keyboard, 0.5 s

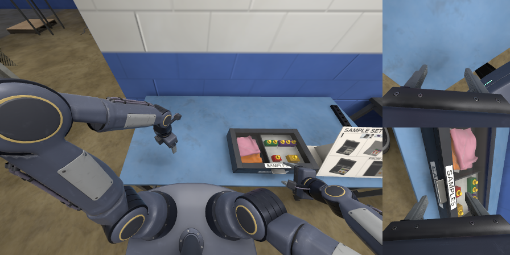R 441 608 173, 1 81 59, 6 -59 80, 80. L -114 573 301, 0 100 0, 70 0 -71, 80. Base. Head 0 54. Camera 743, 0 81 58, 100 0 0

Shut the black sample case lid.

R> a13 r65 w15 k11 e9 j5
